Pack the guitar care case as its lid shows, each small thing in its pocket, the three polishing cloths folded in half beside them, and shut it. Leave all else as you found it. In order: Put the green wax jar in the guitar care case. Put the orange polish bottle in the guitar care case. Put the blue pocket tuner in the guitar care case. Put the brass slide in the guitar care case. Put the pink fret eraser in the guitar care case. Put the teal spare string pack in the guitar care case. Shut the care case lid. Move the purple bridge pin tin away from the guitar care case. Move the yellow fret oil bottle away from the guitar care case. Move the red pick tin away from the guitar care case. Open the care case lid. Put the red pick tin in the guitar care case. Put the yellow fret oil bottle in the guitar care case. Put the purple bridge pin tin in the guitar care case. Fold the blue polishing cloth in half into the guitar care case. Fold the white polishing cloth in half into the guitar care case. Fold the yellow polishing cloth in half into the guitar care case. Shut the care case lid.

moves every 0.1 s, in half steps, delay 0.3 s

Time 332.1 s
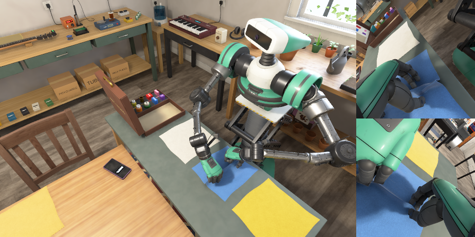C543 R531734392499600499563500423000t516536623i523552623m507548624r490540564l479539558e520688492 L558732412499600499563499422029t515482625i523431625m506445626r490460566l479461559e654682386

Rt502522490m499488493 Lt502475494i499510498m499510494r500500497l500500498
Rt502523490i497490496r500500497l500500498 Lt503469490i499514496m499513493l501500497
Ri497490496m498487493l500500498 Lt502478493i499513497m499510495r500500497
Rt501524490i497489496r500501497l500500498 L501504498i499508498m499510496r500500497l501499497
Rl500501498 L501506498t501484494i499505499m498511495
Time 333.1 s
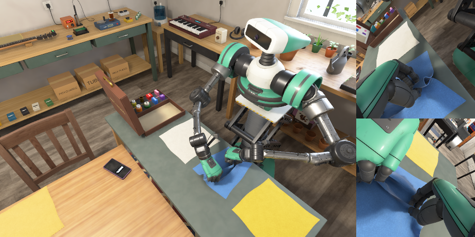C543 R531734392499600499563500422000t517537623i524550624m507546625r491541557l479541552e520688492 L558732412499600499563500422000t518459621i522444623m505453623r491460560l479461554e654683386

L503506500500500497500t500482492r500499499l500499499
Ri498488495r500501499 Lt500481492i499508497r499499499l500499499
R502502501 L504502498
R502496501 L504496498t500480492r500499499l500499499
R503488503t501527489 L503488500i499509497r500498499
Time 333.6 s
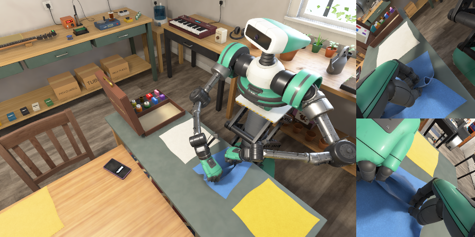C543 R531733392499600499563500423000t517537623i523550624m507546625r490543556l478542551e520688492 L558732412500600499563499422000t518460622i522445624m506455624r490459557l479459552e654683386

R505480504 L502480501t500480491
R503476503 L500476500
R503476503t500526488 L500476500t499480491i498510496
R502478501i495487494 L500480500
R500484500 L500484500m499512492
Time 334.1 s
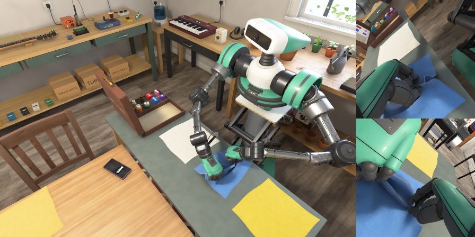C543 R532730392499600500563500423000t519538624i525550625m506545624r490543556l478542551e519687492 L559729412500600499563499422000t519459622i523445624m506455625r490457556l478458551e654682386

R500490500 L500490500
Ri493489495
Rt499526488
hold
Ri494487494
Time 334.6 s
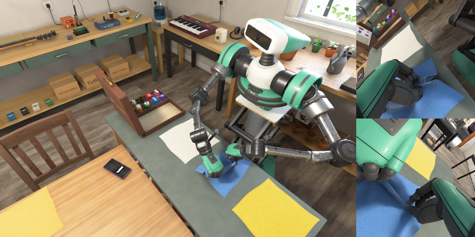C543 R532726393499600500563500423000t519538624i527550625m506542623r490543556l478542551e518686492 L559725412500600499563499422000t519459622i523445624m505455625r490457556l478458551e654681385

hold
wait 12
R500494500 L500494500
R500486500 L500488500
R502474501 L500476500
R502464501 L500468500
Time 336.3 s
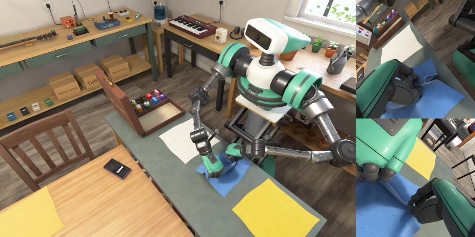C543 R532726393499600500563500422000t519539624i524551625m506542623r490543556l478542551e518686492 L558725412500600499563499422000t519459622i523445624m505455625r490457556l478458551e654681385

R500458500 L500464500
R500458500501500498500 L500464500
R502458501 L499464502
R500458503 L499464502
R499458502 L500464500
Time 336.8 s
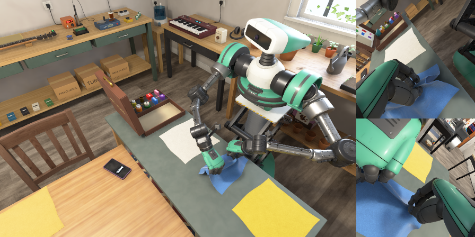C543 R532717393499600500563500423000t519539624i524551625m506542623r490543556l478542551e517683491 L558717412500600499563499422000t519459622i523445624m505455625r490457556l478458551e653679384

R500458500 L500462500502500501500
R502458501 L500462500
R502460501 L500464500501500498500
R502460501 L500464503
R500458500 L499464502
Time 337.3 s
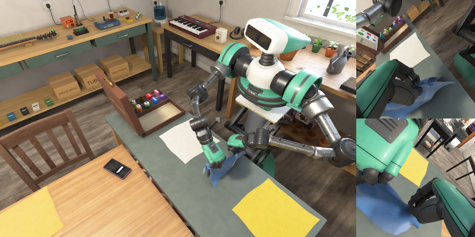C543 R532706393500600500563500422000t519539624i524551625m506542623r490543556l478542551e516678490 L558707412499600499563500422000t519459622i523445624m505455625r490457556l478458551e652677383

R500462500 L500468500
R500468500 L500472500
R502478501 L500480500
R500486500 L500488500
hold
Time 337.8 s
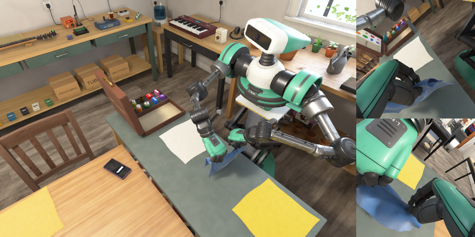C543 R532697393500600500563500422000t519539624i524551625m506542623r490543556l478542551e515674488 L558699412500600500563500422000t519459622i523445624m505455625r490457556l478458551e650675382

hold
hold
hold
R500498503
hold
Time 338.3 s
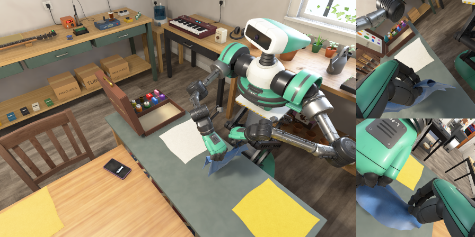C543 R532694393500600500563500422000t519539624i524551625m506542623r490543556l478542551e515673488 L558697412500600500563500422000t519459622i523445624m505455625r490457556l478458551e649675382

hold
R500500500
hold
hold
hold
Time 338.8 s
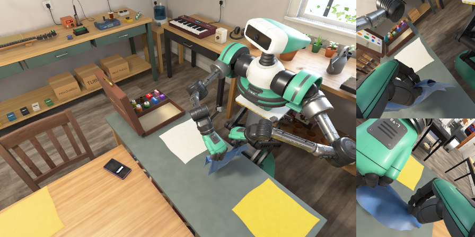C543 R532694393500600500563500423000t519539624i524551625m506542623r490543556l478542551e515673488 L558697412500600500563500422000t519459622i523445624m505455625r490457556l478458551e649675382

hold
hold
hold
hold
hold
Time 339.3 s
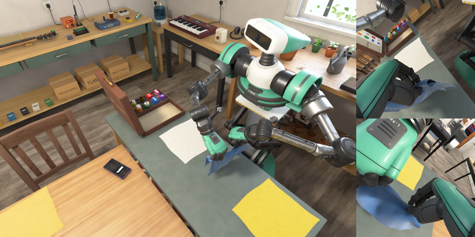C543 R532694393500600500563500423000t519539624i524551625m506542623r490543556l478542551e515673488 L558697412500600500563500422000t519459622i523445624m505455625r490457556l478458551e649675382

hold
hold
hold
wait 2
B500499500
B500492500
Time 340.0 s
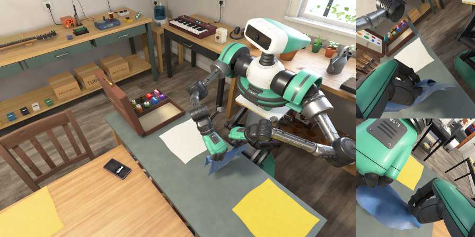C543 R532694393500600500563500423000t519539624i524551625m506542623r490543556l478542551e515673488 L558697412500600500563500422000t519459622i523445624m505455625r490457556l478458551e649675382

B500481500
R496498505498500499500 B501468500
B501458500
B501449500
B501442500
L500498503 B501437500
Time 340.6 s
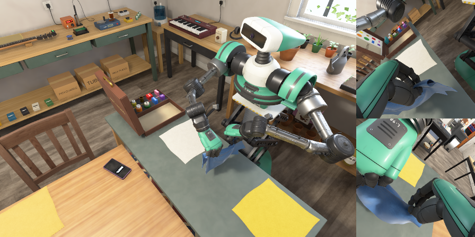C543 R524694402500600500563500423000t519539624i524551625m506542623r490543556l478542551e507673497 L551697421500600500563500422000t519459622i523445624m505455625r490457556l478458551e641675391

B501436500
B501436500
B501438499
B501442499
B501449500
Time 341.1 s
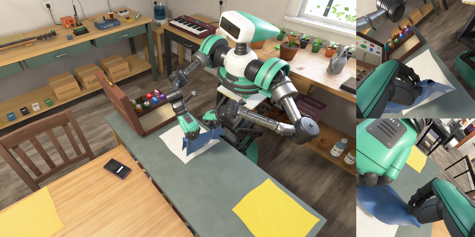C543 R504694425500600500563500422000t519539624i524551625m506542623r490543556l478542551e490673517 L531696445500600500563500422000t519459622i523445624m505455625r490457556l478458551e624675412

B500458500
B500469500
B500480500
L504500495502500501500
hold
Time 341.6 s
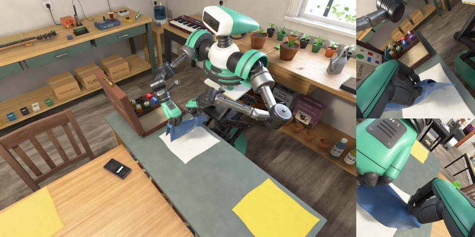C543 R486694447500600500563499422000t519539624i524551625m506542623r490543556l478542551e471673540 L512696467501600500563499422000t519459622i523445624m505455625r490457556l478458551e605675434

L504500495
hold
hold
hold
hold
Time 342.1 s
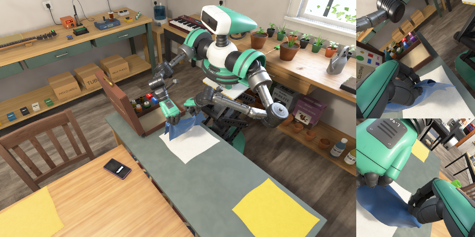C543 R485694448500600500563500422000t519539624i524551625m506542623r490543556l478542551e468673544 L511697468500600500563500422000t519459622i523445624m505455625r490457556l478458551e602675438

hold
hold
hold
hold
hold
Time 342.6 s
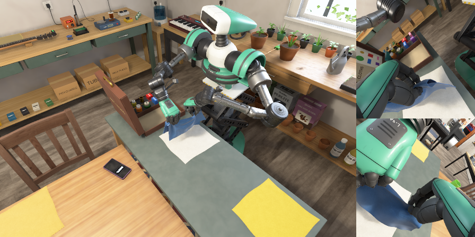C543 R484694449500600500563500422000t519539624i524551625m506542623r490543556l478542551e468673544 L511697468500600500563500422000t519459622i523445624m505455625r490457556l478458551e601675438

hold
hold
hold
hold
hold
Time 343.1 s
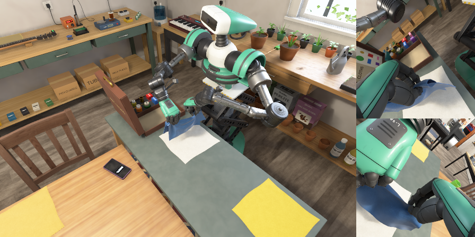C543 R484694449500600500563500422000t519539624i524551625m506542623r490543556l478542551e468673544 L511696468500600500563500422000t519459622i523445624m505455625r490457556l478458551e601675438

hold
hold
hold
hold
R495502503 L495502503
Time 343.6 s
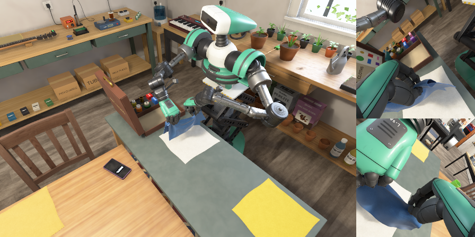C543 R484694449500600500563500422000t519539624i524551625m506542623r490543556l478542551e468673544 L511696468500600500563500422000t519459622i523445624m505455625r490457556l478458551e601675438

R488506508 L488504508
R476514517 L476508517
R468518523 L468512523
R464522525 L464514525
R463522527 L463514527
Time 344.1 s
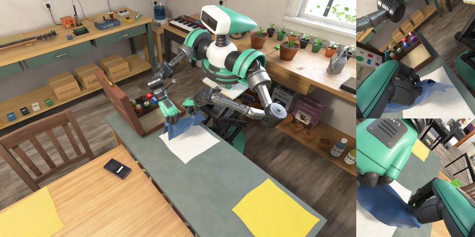C543 R482696451500600500563500422000t519539624i524551625m506542623r490543556l478542551e467674546 L508698470500600500563500422000t519459622i523445624m505455625r490457556l478458551e598676438

R463522527 L465514528
R464520525 L466514526
R464520525 L464514525
R464520525 L463514527
R466520526 L465514528
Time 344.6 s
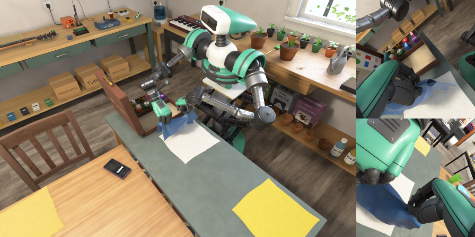C543 R472702457500600500563500422000t519539624i524551625m506542623r490543556l478542551e463678553 L498702477500600500563500422000t519459622i523445624m505455625r490457556l478458551e587681439

R466518529 L468512531
R467516532 L469510532
R468512533 L471510533
R468510536 L471510536
R470510537 L473510537
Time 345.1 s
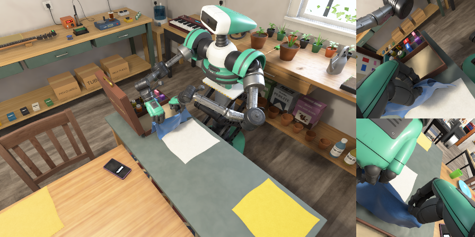C543 R463707465500600500563500422000t519539624i524551625m506542623r490543556l478542551e460682560 L489705485500600500563500422000t519459622i523445624m505455625r490457556l478458551e577684441

R472510539 L471510536
R469510539 L471510536
R470510537e488500534 L473510537
R470510537 L474510536
R470510537 L474512536
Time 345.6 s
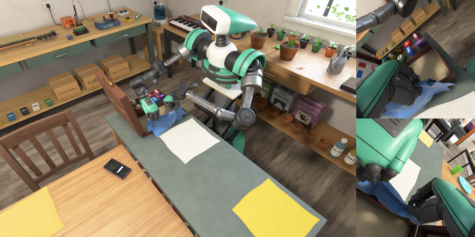C543 R454710475500600500563500422000t519539624i524551625m506542623r490543556l478542551e457684569 L481708494500600500563500422000t519459622i523445624m505455625r490457556l478458551e567686445

R471514536 L472514534
R471518536 L472516534
R472520534 L475518534e473502514
R474520536 L475520534
R472520534 L475522531
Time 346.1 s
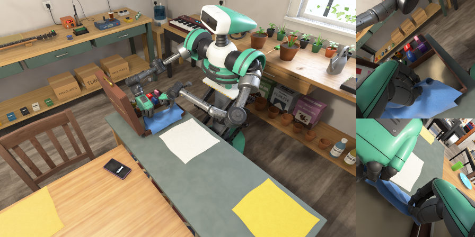C543 R446714485500600500563500422000t519539624i524551625m506542623r490543556l478542551e455685577 L473712504500600500563500422000t519459622i523445624m505455625r490457556l478458551e559688450

R475518531 L479520529
R479518527 L483516525
R485512519 L488510518
R491506511 L491506511
hold
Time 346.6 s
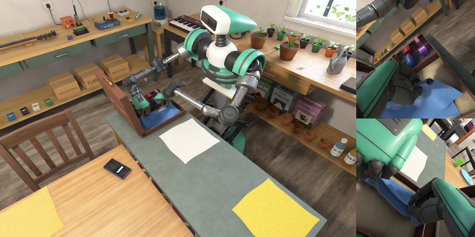C543 R439719493500600500563500422000t519539624i524551625m506542623r490543556l478542551e454687584 L467718512500600500563500422000t519459622i523445624m505455625r490457556l478458551e552689455

hold
hold
hold
R499502504 L497504503
R497508507 L495508506
R490516512 L490514512
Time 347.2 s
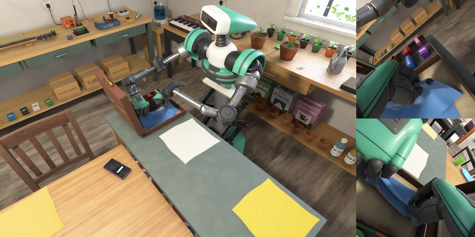C543 R438720495500600500563500422000t519539624i524551625m506542623r490543556l478542551e454687585 L466719513500600500563500422000t519459622i523445624m505455625r490457556l478458551e551689456

R486520517 L486520517
R486520517 L487520520
R487516516 L487518516497500500500
R491512511 L491512511
R495506506 L495506506
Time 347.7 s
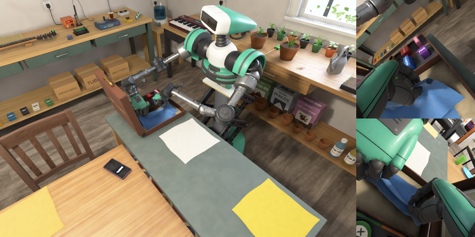C543 R435724498500600500563500422000t519539624i524551625m506542623r490543556l478542551e455689587 L463723516500600500563500422000t519459622i523445624m505455625r490457556l478458551e548691459

R499502502
hold
hold
Rt500523490i496488495m499494496r500500501 L500500500t499482492i498509496m499509493r500500501l500500501
Rt498511496i498497498m500505500r500499504l501499503 Lt498494498i500501499m501497498r500502503l500500503
Rt497497499i500509500m501516502r500498508l501498507 Lt496508502i501493501m501484501r500502506l501502506
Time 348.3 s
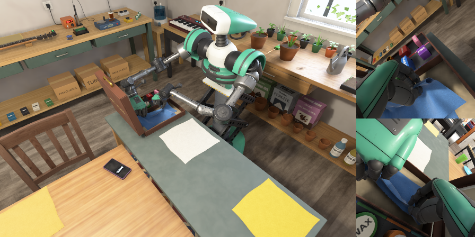C543 R434726500500600500563500422000t519539624i524551625m506542623r490543556l478542551e455689588 L461725518500600499563499422000t519459622i523445624m505455625r490457556l478458551e547691460

Rt496491501i501513501m501518503r500499506l500498505 Lt496513502i501491501m500481501l501502507
Rt495489502i500510500m501520504 Lt495516503i500491501m500481501
Ri500505500m500511502r500500502l500500502 Lt498509501i500496500m500491500r500500502l500501503
Rt500498500i500500499m500503500r500500502 Lt499503500i500499500m500498500r500500502
Lr500500502
Ri500499500r500499501l500500501 Lr500500502
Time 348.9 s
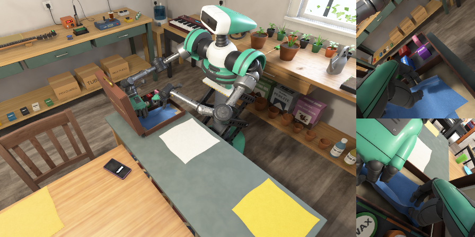C543 R434726500500600500563500422014t515533624i524563626m507560625r490541563l478540557e455689588 L461725518500600499563499422018t516469624i524436625m506436625r490459562l479460558e547691460

Rm500499500r500499501 Lm500501500r500500502
hold
Rr500500501
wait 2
R499502502499500502500
R499504502497500503500 L502502501
R500506503495502506500
R500508503495502509500 L500504500502500501500
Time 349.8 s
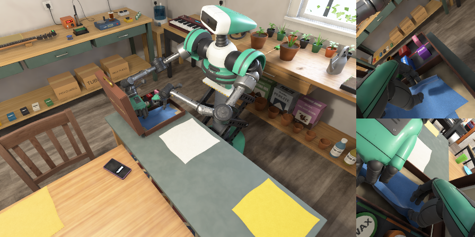C543 R434726500500600500563500422017t515531624i524563626m506563625r490540566l478540559e455689589 L461725518500600499563499422022t515472624i524435625m506435625r490459566l478461559e547691460

R497510503492500509500 L500504500
R499508502494500508500 L500504500
R499506502496500505500
hold
hold
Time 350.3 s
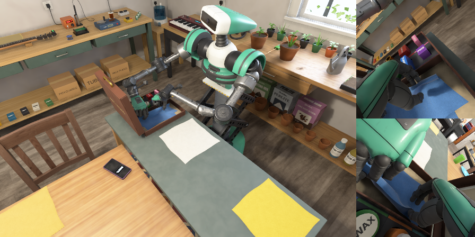C543 R433728500493600494562500422017t515531624i524563626m506563625r490540566l478540559e456691593 L461726518499600500563500422022t515472624i524435625m506435625r490459566l478461559e548692460

hold
R502502501t500504500i500495500m500495500 L499502502t500496500i500505500m500505500
L499506502
R499502502t500504500i500494500m500495500 L500506503i500505500m500505500
R497500503t500504500i500494500m500495500 L499502504t500497500i500505500m500505500
Ri500494500m500495500 Lt500497500i500505500m500505500
Rt500504500i500494500m500495500 Lt500497500i500505500m500505500
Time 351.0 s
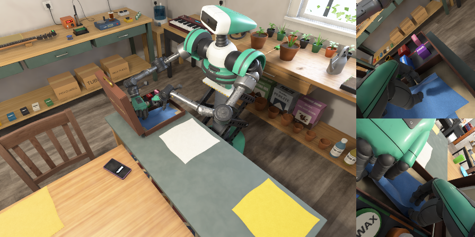C543 R433729500492599494563500422009t515534624i524559626m506559625r490540566l478540559e456691593 L461727518500600500563500422015t515469624i524439625m506439625r490459566l478461559e548692460

Rt500504500i500494499m500494500 L500500500t500497500i500505500m500505500
Rt500504500i500494498m500494500 Lt500497500i500505500m500505500
Rt500505500m500494500 Lt500496501i500506500m500505500
Rt500506500 Lt500496500i500506499m500505500
Rt500509497i498497499m499495497 Lt500495500i500505499m500506500
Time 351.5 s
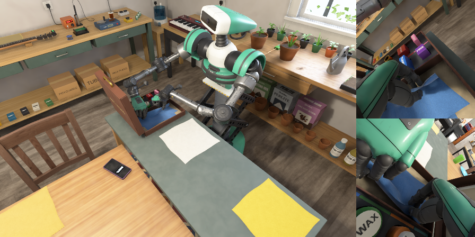C543 R433729501492599494563500422000t515538625i524551626m507551626r490540566l478540559e456691593 L461727519500600500563500422004t515465624i524446626m506446625r490459566l478461559e547692461

Rt501519493i497492497m498490494r500500497l501500498 Lt500493500
Rt503528488i495487495m498485491 Lt500496499i499502499m499504498
Rt503529487i495486494m498485491r500500497l501500497 Lt501484495i497507497m498509495r500500499l501500499
Rr500500497 Lt503474490i496511495m498513492r500500497l501500497
Rr500500497l500500498 Lt504468486i495513494m498516490
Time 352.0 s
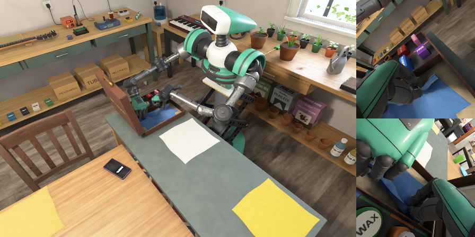C543 R433729501492599494563500422000t515539625i525549625m506550627r490540565l479540558e456691593 L461727519499600500563500422000t515464626i525451625m507449628r490459566l478461559e547692461

Rr500500497l500500498 Lr500500497l501500497
Rr500500497l500500498 Li495510495m499515491r500500497l501500498
Rl500501498 Ll500500498
R500498500r500501497l500501498 L502496501r500500497l500500498
R501492498l500501498 L503492500i496511495l500500498
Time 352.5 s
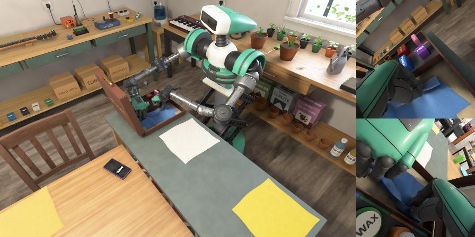C543 R433729501492600494563500422000t514539625i522549625m507548626r490540560l479540555e456691594 L461727518500600500563500422000t514464626i525455624m506450627r490460562l479461556e547692461

R504482495l500501498 L504482498r500499497l500499498
R506470492501500498500r499501499 L505470494501500498500l500499498
R508462491503500497500l500501499 L506462492i494509496
R509458492503498497500r500501499 L508460491r499499498l500499499
R510458490503498497500r500502499 L509460489i496511495
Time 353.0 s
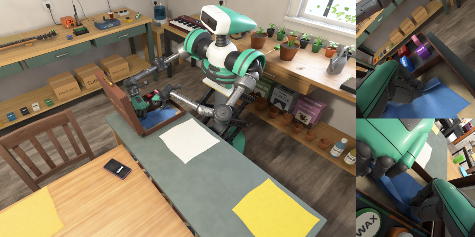C543 R434727500492600494562500422000t514539625i522549625m507548626r490541557l478541551e455690593 L461725518500600500563500422000t514464626i525455624m508450627r490459558l479460553e547691460

R512460489503500497500 L510460488i501514494r500499499l500499499
R511460486503500497500 L511462486r500499499
R514462483503500497500e492480481 L513464484
R514468486 L511470486
R508484493501500498500 L506482492
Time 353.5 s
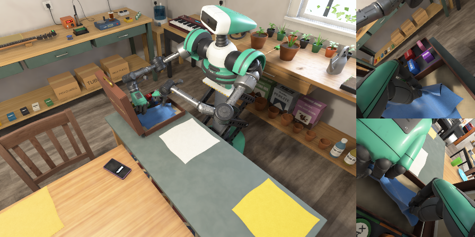C543 R436717498495600496563500422000t514539625i522549625m507549626r490543556l478542551e454688589 L463715516500600501563501422000t513464626i520452625m507451626r490458556l478459551e547688458

L504496498498500499500
R500500500 L500500500
hold
hold
hold
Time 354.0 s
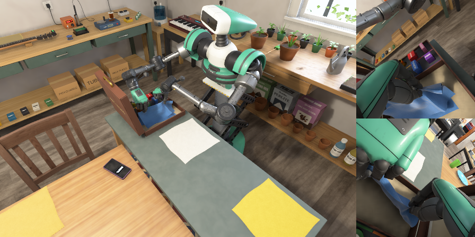C543 R438711495497600498563500422000t514539625i522549625m507549626r490543556l478542551e453685586 L465709513500600500563500422000t513464626i521453625m507451626r490457556l478459551e548686455

hold
R500498500 L502498501
R501492498 L503492500
R504484495 L504484495
R510470490501500498500 L508472491
R513458487 L510460488
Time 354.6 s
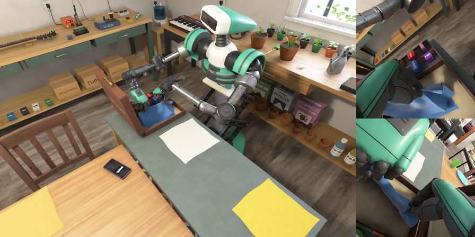C543 R438711495497600498563500422000t514539625i522549625m507549626r490543556l478542551e453684586 L465709513500600500563500422000t513464626i521453625m507451626r490457556l478459551e548686455

R513452484501500498500 L513454484
R514452483503500497500 L513456484
R517458483 L514460483e505478484
R518462481501500498500 L518466481
R522470476 L522474476
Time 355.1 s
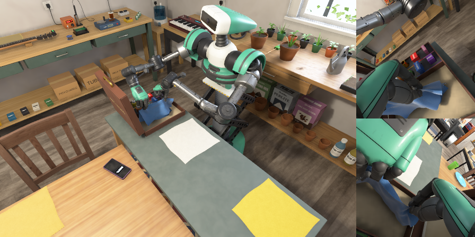C543 R441701492498600499563500422000t514539625i522549625m507549626r490543556l478542551e452680581 L468700510500600500563500422000t513464626i521453625m507451626r490457556l478459551e549682453

R525478472 L525480472
R529486467 L528488466
R530492463 L529494464
R533496459 L532496464
R534496461 L533498462
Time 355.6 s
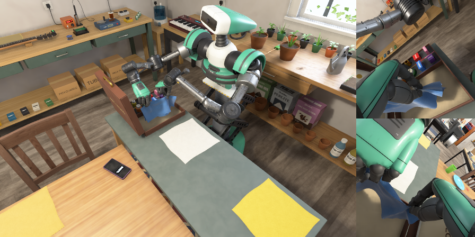C543 R446694486499600500563500422000t514539625i522549625m507549626r490543556l478542551e452678575 L472693505500600500563500422000t513464626i521453625m507451626r490457556l478459551e552679449

R534498464 L531498461
R533500462 L532502464
R533504462 L530506465
R533506462 L530508465
R532510464 L530510463
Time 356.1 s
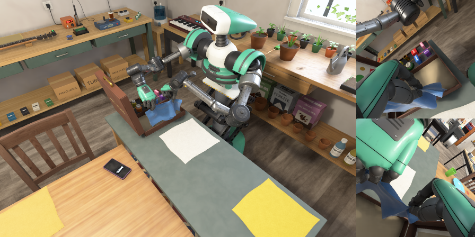C543 R456692475499600500563500422000t514539625i522549625m507549626r490543556l478542551e455676565 L482692494500600500563500422000t513464626i521453625m507451626r490457556l478459551e564680443

R532514464 L530512465
R529514467 L527514470
R524512473 L521512473
R518508481 L517508483
R510504488e502494494 L512504489
